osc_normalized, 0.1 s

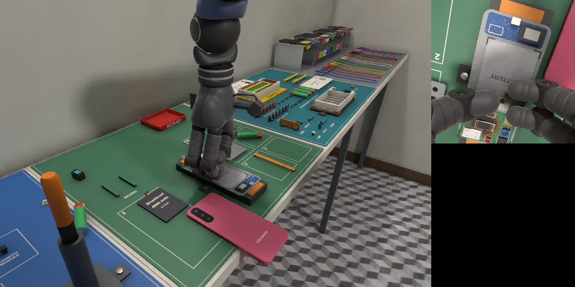R 670 27 30, 0 -1 -100, -63 78 -1, 7, tips 0 -15 159, 15 14 160, -15 14 160. Base. Camera 246 230 349, 79 -38 -49, -43 -90 1

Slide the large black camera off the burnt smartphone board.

[0.039, 0.031, 0.006, -0.020, 0.023, -0.028, 0.87, 0.000, 0.000, 0.000, 0.000, 0.000, 0.000, 0.000, 0.000, 0.000, 0.000, 0.000, 0.000]
